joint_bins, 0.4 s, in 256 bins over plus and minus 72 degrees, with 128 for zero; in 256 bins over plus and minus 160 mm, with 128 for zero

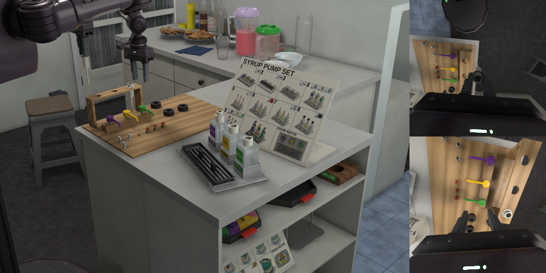R joints 98 20 -112 73 -74 13 144, 569 -128 193, 0 0 -100, 1 100 0, 44. L joints 117 20 -113 100 -73 22 153, 471 59 289, 0 0 -100, 27 96 0, 21. Torso joints 814. Base. Camera -770 -1312 783, 75 50 -43, 55 -84 -1

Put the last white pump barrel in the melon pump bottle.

130 98 119 97 129 145 128 103 132 148 118 132 128 126 109 0 129 128 128 128
